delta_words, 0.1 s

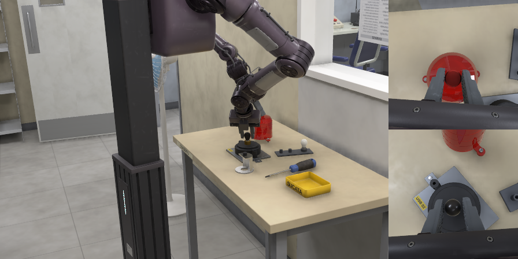R 171 615 1807, 13 85 50, 97 0 -25, 29. L 243 571 1961, 46 89 8, 17 0 -98, 25. Base. Camera 1476, -2 31 95, 100 5 0

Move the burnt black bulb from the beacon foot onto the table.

R right 0 close 7 L right 0 tipaway 0 close 24 B500500500
